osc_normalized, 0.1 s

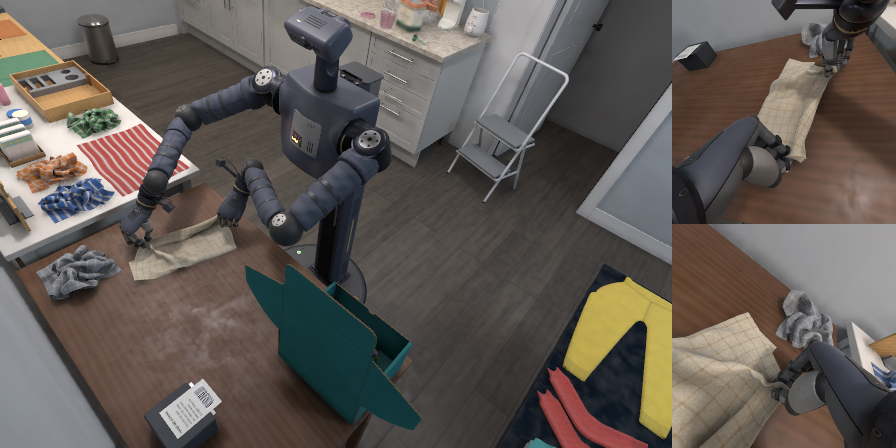R 617 -214 15, 0 5 -100, 100 1 0, 0, tips 16 31 124, 21 46 124, 4 47 125, -13 47 122, -27 49 109. L 365 -125 40, 3 -36 -93, -89 -44 13, 0, tips 15 -43 121, 22 -49 125, 5 -41 122, -12 -47 122, -28 -49 109. Base. Camera 868 768 1057, -55 -44 -71, -70 71 11

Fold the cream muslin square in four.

[0.001, 0.000, 0.008, 0.000, 0.000, 0.000, 1.00, 0.000, 0.000, 0.000, 0.000, 0.000, 0.000, 0.000, 0.000, 0.000, 0.000, 0.000, 0.000, 0.000, 0.000, 0.000, 0.000, 0.000, 0.000, 0.000, 0.000, 0.000, 1.00, 0.000, 0.000, 0.000, 0.000, 0.000, 0.000, 0.000, 0.000, 0.000, 0.000, 0.000, 0.000, 0.000, 0.000, 0.000, 0.000, 0.000, 0.000]
